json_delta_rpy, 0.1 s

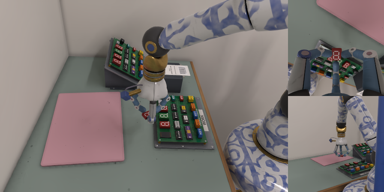R 481 -48 85, 1 -1 -100, 5 -100 1, 28, tips 0 -20 133, 18 13 132, -21 12 133. Base. Camera 534 484 594, -5 -78 -63, -100 1 6

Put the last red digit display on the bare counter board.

{"arm": {"position": {"x": -13.6, "y": 6.0, "z": -7.6}, "rotation": {"roll": -0.1, "pitch": 0.0, "yaw": -7.4}, "grip": 0.10}}
